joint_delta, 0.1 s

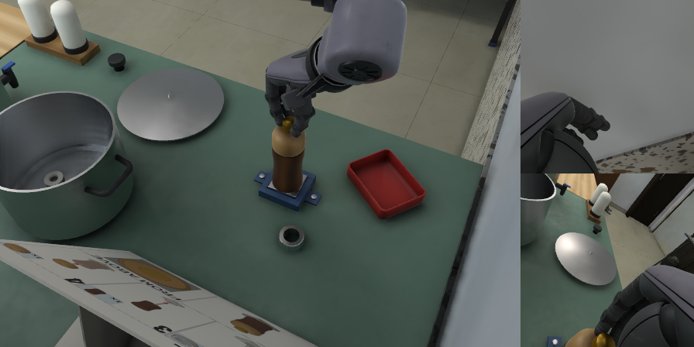R joints 13 14 74 42 -113 -129, 370 -320 155, 0 1 -100, -65 76 0, 13, tips 15 32 124, 22 60 125, 5 59 124, -12 42 56, -28 40 51. L joints 35 -17 46 157 46 -164, 637 -18 204, 0 0 -100, -100 0 0, 96, tips 15 12 123, 26 -105 124, 5 -106 125, -16 -106 122, -40 -102 103. Torso joints 693. Base. Camera 411 -810 644, -11 62 -78, 99 15 -2

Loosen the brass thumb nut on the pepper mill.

R499502504507503511487t500501500i500499500m500499500r500500500l500499501 L500500499500500500500 B500500500
